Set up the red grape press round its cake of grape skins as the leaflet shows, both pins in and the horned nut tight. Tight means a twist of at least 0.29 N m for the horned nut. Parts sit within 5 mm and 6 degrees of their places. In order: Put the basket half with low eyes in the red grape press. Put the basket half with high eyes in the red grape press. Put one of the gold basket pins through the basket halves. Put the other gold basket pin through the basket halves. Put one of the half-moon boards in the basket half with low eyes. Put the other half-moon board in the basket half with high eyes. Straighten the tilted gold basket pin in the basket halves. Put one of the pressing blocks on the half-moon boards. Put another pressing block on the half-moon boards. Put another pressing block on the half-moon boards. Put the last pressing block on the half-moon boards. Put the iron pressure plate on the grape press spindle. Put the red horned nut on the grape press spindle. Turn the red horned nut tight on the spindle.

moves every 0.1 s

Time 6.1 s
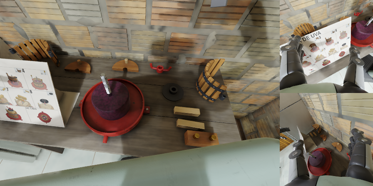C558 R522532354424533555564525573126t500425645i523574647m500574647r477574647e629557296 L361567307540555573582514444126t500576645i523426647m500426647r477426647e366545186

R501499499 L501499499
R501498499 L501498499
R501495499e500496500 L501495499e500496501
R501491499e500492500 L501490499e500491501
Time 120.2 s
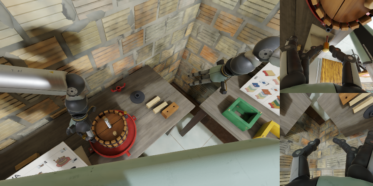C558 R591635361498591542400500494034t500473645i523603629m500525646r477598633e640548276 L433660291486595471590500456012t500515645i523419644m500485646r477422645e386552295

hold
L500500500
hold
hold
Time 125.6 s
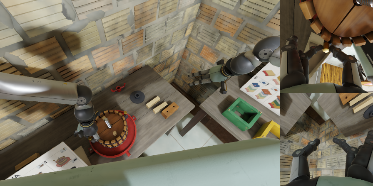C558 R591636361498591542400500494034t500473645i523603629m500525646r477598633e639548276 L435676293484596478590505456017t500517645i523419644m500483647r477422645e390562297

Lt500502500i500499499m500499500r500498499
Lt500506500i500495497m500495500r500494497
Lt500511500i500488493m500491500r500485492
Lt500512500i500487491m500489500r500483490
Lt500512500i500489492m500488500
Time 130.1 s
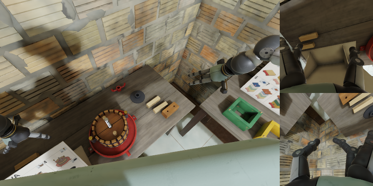C558 R591634361498591542400500494034t500473645i523603629m500525646r477598633e640548276 L360673286493600497594507533126t500576645i523397629m500426646r477399631e355554232

L459518469504486499500
L460519470504486499500
L462524472504486499500
L465530475504487499500
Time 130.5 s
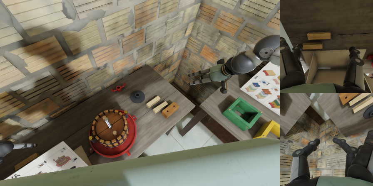C558 R591634361498591542400500494034t500473645i523603629m500525646r477598633e640548277 L342682274496600501585503553126t500576645i523397629m500426646r477399631e355556222

L476533483503491499500
L490532492502494499500
L498522497
L500508498
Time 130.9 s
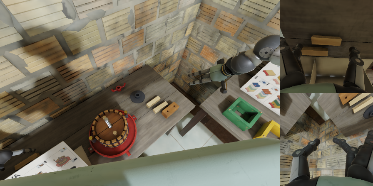C558 R591634361498591542400500494034t500473645i523603629m500525646r477598633e640548276 L336695269497600504579500562126t500576645i523397629m500426647r477399631e355559229

L501499499501500501500
L501498498
L501499499t500499500m500501500r500498498
L501508499t500497501m500504501r500499499
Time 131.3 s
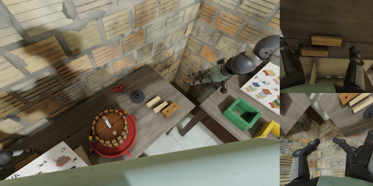C558 R591634361498591542400500494034t500473645i523603629m500525646r477598633e640548276 L335695269497600504579500562126t500576645i523397629m500426647r477399631e355559229

L501519498t500499500m500501500r500498498
L501524498e503516516
L502522498t500499500r500497497e503519511
L502518497e503517509
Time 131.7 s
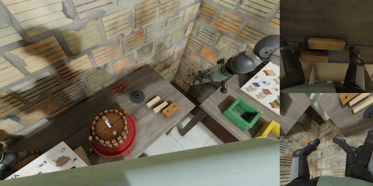C558 R591634361498591542400500494034t500473645i523603629m500525646r477598633e640548276 L336705268497600504579500561126t500574645i523397629m500428647r477400631e356565235

L501514498e503513509
L500508499e502509507
L500502500500500500500e501504502
hold
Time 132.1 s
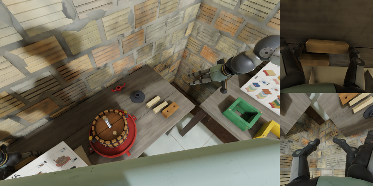C558 R591634361498591542400500494034t500473645i523603629m500525646r477598633e640548276 L336709268497600504579500562126t500573645i523397629m500428647r477400631e357569237

L501499499
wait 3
L501499499
hold
hold
Lm500501500r500498498
Lt500497500m500504500
Lt500496500m500505500
Lt500496500m500504500
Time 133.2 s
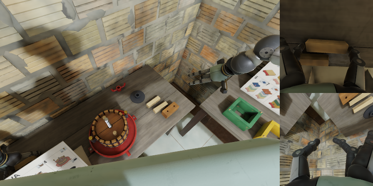C558 R591634361498591542400500494034t500473645i523603629m500525646r477598633e640548276 L336709268497600504579500562118t500569646i523397629m500433647r477400632e357569237

Lt500497500m500504500
Lt500497500m500504500
Lm500504500
Lm500504500
Lt500495501i500501500m500510502
Lt500483503i500503503m500528502r500501500
Lt500471503i500506505m500544499r500503503
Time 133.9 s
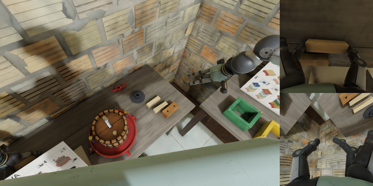C558 R591634361498591542400500494034t500473645i523603629m500525646r477598633e640548276 L336709268497600504579500562110t500567646i523399631m500439647r477403634e357569237

Lt500470503i500506505m500546498r500506504
Lt500468502i500506505m500547497r500505504
Li500506505r500506504
Li500507505r500507504
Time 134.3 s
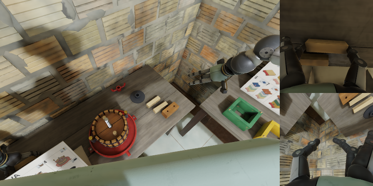C558 R591634361498591542400500494034t500473645i523603629m500525646r477598633e640548276 L336709268497600504579500562109t500565646i523406637m500439647r477409639e357569237

Lr500505503
Lr500505503
Li500504502r500506503
hold
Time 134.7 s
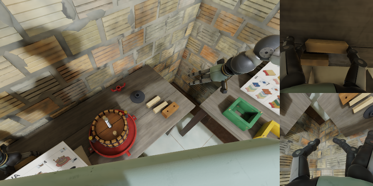C558 R591634361498591542400500494034t500473645i523603629m500525646r477598633e640548276 L336709268497600504579500562109t500565646i523413641m500438647r477417643e357569237

Li500504502r500504502
Li500505503r500504502
hold
L501492500
L501482500500501500500
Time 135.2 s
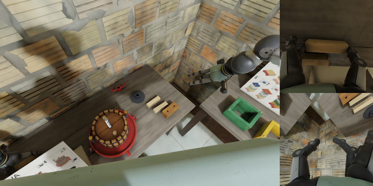C558 R591634361498591542400500494034t500473645i523603629m500525646r477598633e640548276 L336708268497600504579500561109t500565646i523418644m500438647r477421645e357568236

L506472504500504500500
L514464509500508500500
L525463517500512500500
L533467523500515500500
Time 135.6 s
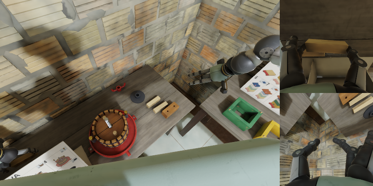C558 R591634361498591542400500494034t500473645i523603629m500525646r477598633e640548276 L342694273497600505585500552109t500565646i523419644m500438647r477421645e355560228

L538471528500517500500
L539475529500517499500
L541478530500517499500
L541480529500517500500
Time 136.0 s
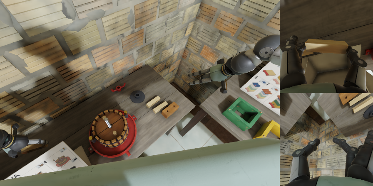C558 R591634361498591542400500494034t500473645i523603629m500525646r477598633e640548276 L359683285498600505596500529109t500565646i523419644m500438647r477421645e355558229

L542480529500517500500
L542480528499517499500e502499529
L543479526500517500500
L545479523500517500500
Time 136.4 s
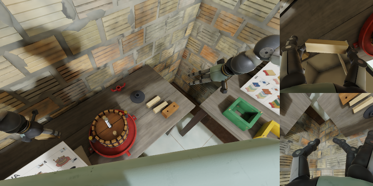C558 R591634361498591542400500494034t500473645i523603629m500525646r477598633e640548276 L377674298499600506600500503109t500565646i523419644m500438647r477421645e356557239

L548479517500517499500
L548479513500517499500
L549479509500517500500
L551479506500517500500
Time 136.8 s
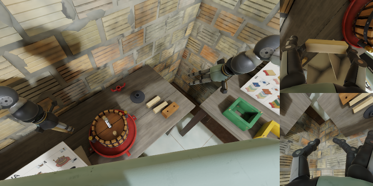C558 R591634361498591542400500494034t500473645i523603629m500525646r477598633e640548276 L399665305501600505597500476109t500565646i523419644m500438647r477421645e358557251

L551480503500517500500e512495536
L551480501500516500500
L551480500499516499500
L551480499499516499500
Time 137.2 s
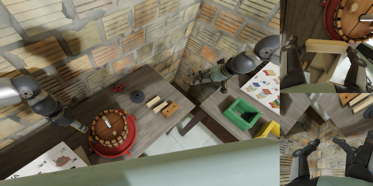C558 R591634361498591542400500494034t500473645i523603629m500525646r477598633e640548276 L421656306502600505588500453109t500565646i523419644m500438647r477421645e363555266

L552482499500517500500
L552486499500517500500e530492546
L547502498500517500500e534492545
L539521499500517499500e533505536
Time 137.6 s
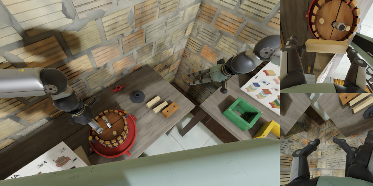C558 R591634361498591542400500494034t500473645i523603629m500525646r477598633e639548276 L444652306503600504573501431109t500565646i523419644m500438647r477421645e377552286

L524531499500513499500
L509533498500508499500
L499523498
L497510498500501500500
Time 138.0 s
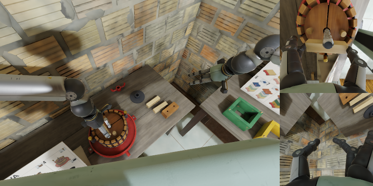C558 R591634361498591542400500494034t500473645i523603629m500525646r477598633e639548275 L450665306504600503563500422109t500565646i523419644m500438647r477421645e383560291

hold
hold
L501506499
L500514499500500501500
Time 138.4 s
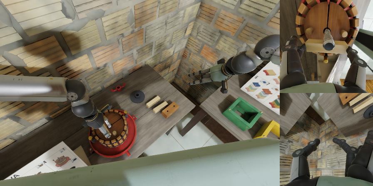C558 R591634361498591542400500494034t500473645i523603629m500525646r477598633e639548276 L450666306504600503563500422109t500565646i523419644m500438647r477421645e383561292

L499516498
L499513499
L499510499500500500500
L499507498
